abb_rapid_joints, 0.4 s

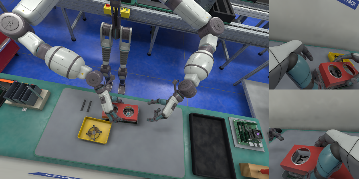R joints 81 27 -101 100 21 -37 118, 663 167 91, -3 64 -77, 100 5 1, 87, tips 22 5 154, 30 112 155, 6 113 154. L joints 37 70 -46 98 114 -27 11, 650 345 135, 2 -76 -65, -100 -3 1, 57, tips 22 -5 153, 21 -111 154, 9 -55 92. Torso joints 556. Camera 941 196 888, -49 4 -87, -13 98 12
T_ROB_R: MoveAbsJ [81.1,27.4,-101.5,100.1,21.4,-36.7,117.9], vmax, fine, tool0;
T_ROB_R: g_MoveTo 87.3;
T_ROB_R: Set_thumb [21.7,4.9,153.8];
T_ROB_R: Set_index [29.9,112.3,154.9];
T_ROB_R: Set_middle [5.9,112.8,154.5];
T_ROB_L: MoveAbsJ [37.3,70.4,-45.6,98.0,114.1,-27.1,10.5], vmax, fine, tool0;
T_ROB_L: g_MoveTo 56.8;
T_ROB_L: Set_thumb [21.8,-5.4,153.0];
T_ROB_L: Set_index [21.2,-110.7,154.1];
T_ROB_L: Set_middle [8.7,-54.6,92.4];
Set_torso [556.2];

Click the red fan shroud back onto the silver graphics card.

T_ROB_R: MoveAbsJ [78.2,26.9,-101.5,98.2,18.0,-35.5,119.0], vmax, fine, tool0;
T_ROB_R: g_MoveTo 72.8;
T_ROB_R: Set_thumb [24.5,48.9,148.5];
T_ROB_R: Set_index [29.7,83.4,153.0];
T_ROB_R: Set_middle [6.0,97.0,152.6];
T_ROB_L: MoveAbsJ [37.3,70.5,-45.7,98.1,114.0,-27.0,10.6], vmax, fine, tool0;
T_ROB_L: g_MoveTo 56.9;
T_ROB_L: Set_thumb [21.6,-5.6,153.0];
T_ROB_L: Set_index [21.1,-110.6,154.1];
T_ROB_L: Set_middle [8.7,-54.6,92.6];
